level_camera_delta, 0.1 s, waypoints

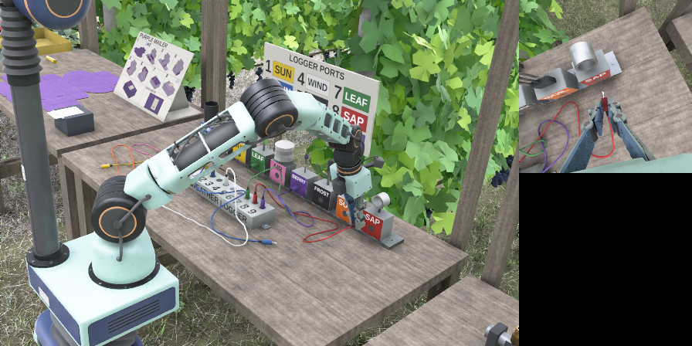R 307 832 1376, 25 95 18, 54 2 -84, 11. Base. Camera 922, 2 45 89, 100 -5 0

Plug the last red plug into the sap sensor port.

R506515508501491497489 B500500500
